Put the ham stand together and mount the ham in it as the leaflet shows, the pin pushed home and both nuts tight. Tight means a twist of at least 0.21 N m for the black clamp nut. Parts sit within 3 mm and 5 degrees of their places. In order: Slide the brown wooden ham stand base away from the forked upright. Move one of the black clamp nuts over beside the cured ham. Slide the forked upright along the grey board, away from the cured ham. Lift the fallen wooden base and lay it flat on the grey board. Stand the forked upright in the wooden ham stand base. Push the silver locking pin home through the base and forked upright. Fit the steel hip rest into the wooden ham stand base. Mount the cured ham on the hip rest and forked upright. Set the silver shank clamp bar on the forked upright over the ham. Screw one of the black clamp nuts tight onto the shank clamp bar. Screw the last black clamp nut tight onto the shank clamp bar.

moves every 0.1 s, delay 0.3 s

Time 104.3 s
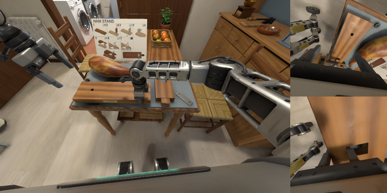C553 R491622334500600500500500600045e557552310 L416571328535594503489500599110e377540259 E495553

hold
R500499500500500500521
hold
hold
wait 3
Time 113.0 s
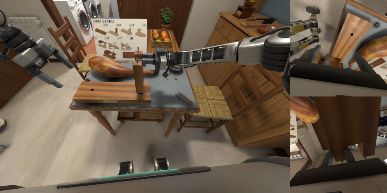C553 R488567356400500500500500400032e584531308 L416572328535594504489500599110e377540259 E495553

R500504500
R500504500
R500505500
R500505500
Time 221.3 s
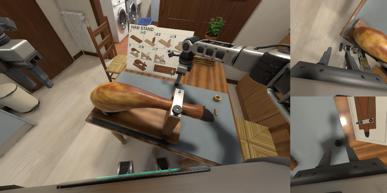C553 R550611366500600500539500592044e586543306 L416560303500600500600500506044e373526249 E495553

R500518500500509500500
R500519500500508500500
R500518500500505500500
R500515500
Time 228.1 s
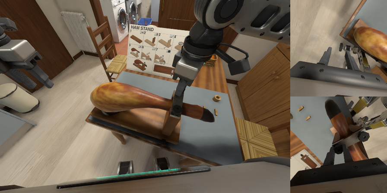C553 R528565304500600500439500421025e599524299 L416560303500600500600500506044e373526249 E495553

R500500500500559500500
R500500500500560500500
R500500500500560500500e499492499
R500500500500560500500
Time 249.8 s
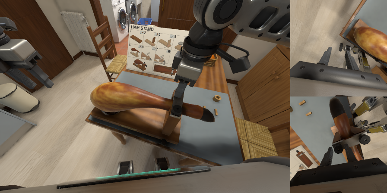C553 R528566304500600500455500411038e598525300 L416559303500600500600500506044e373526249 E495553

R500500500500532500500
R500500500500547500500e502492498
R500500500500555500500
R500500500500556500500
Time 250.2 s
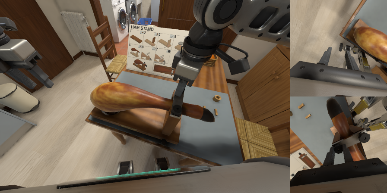C553 R528566304500600500445500417026e598524300 L416559303500600500600500506044e373526249 E495553

R500500500500556500500
R500500500500556500500
R500500500500556500500e499493499
R500500500500555500500
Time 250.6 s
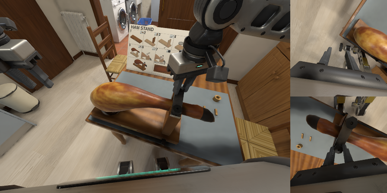C553 R528566304500600500402500478025e599522299 L416559303500600500600500506044e373526249 E495553

R500500500500555500500
R500500500500556500500e499494499
R500500500500556500500
R500500500500556500500
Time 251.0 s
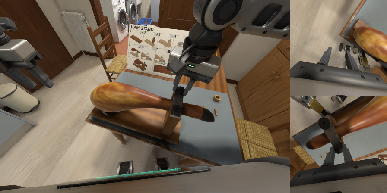C553 R528566304500600500418500558025e599520299 L416560303500600500600500506044e373526249 E495553

R500500500500556500500e499494499
R500500500500556500500
R500500500500556500500e500492498
R500500500500556500500
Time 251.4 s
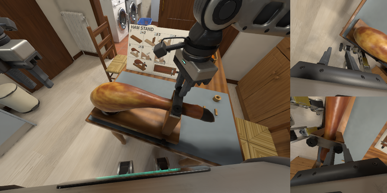C553 R528566304500600500488500599025e599518298 L416560303500600500600500506044e373526249 E495553

R500500500500556500500
R500500500500556500500
R500500500500555500500e500492498
R500500500500555500500
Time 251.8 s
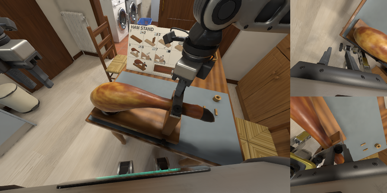C553 R528566304500600500566500575025e599515297 L416560303500600500600500506044e373526249 E495553

R500500500500556500500
R500500500500555500500
R500500500500484500500
hold
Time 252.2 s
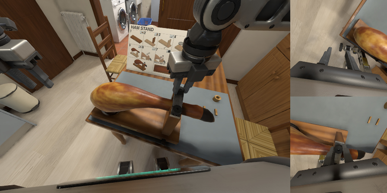C553 R528566304500600500600500503025e599512297 L416560303500600500600500506044e373526249 E495553

hold
hold
hold
R501500499500509500500e501495498
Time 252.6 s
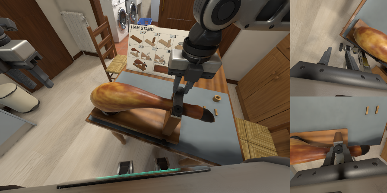C553 R528566304500600500600500491025e599513297 L416560303500600500600500506044e373526249 E495553

R501500499500518500500
R500500500500515500500
hold
hold
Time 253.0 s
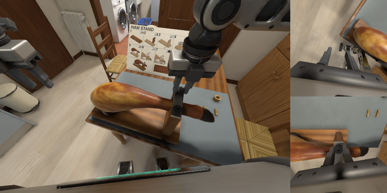C553 R528566304500600500600500490025e599512297 L416560303500600500600500506044e373526249 E495553

R500500500500503500500
hold
hold
R500500500500503500519
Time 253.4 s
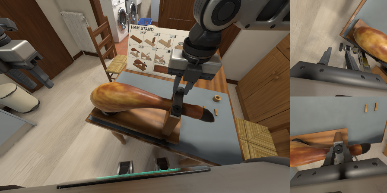C553 R528566304500600500598500479025e599512296 L416560303500600500600500506044e373526249 E495553

hold
hold
hold
hold
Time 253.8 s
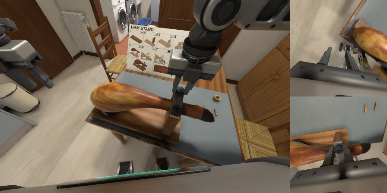C553 R528566304500600500597500478043e599512296 L416560303500600500600500506044e373526249 E495553

hold
R501490500
R505481501
R521482507
R539489514
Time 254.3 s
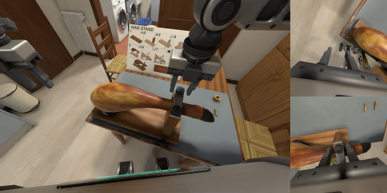C553 R528566304500600500597500476044e599512296 L416560303500600500600500506044e373526249 E495553

R552496519
R556500520
R555501519
R550501518
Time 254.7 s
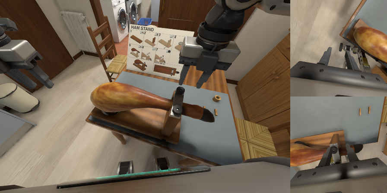C553 R537559307500600500597500476044e606512290 L416560303500600500600500506044e373526249 E495553

R537501513
R523500509
R510500504
hold
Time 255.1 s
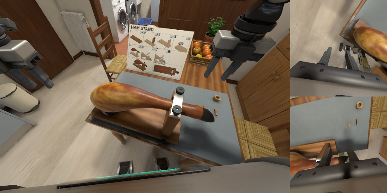C553 R560559316499600500597501476044e618519276 L416560303500600500600500506044e373526249 E495553

hold
hold
hold
hold
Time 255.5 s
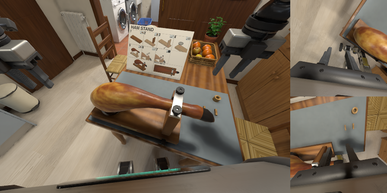C553 R566560318500600500597500476044e620520273 L416560303500600500600500506044e373526249 E495553

hold
hold
hold
hold
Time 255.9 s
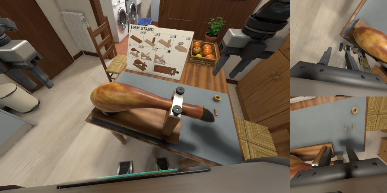C553 R566560318500600500597500476044e620520273 L416560303500600500600500506044e373526249 E495553

hold
hold
hold
hold
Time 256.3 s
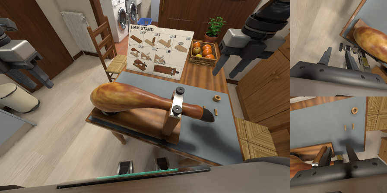C553 R566560318500600500597500476044e620520273 L416560303500600500600500506044e373526249 E495553

done
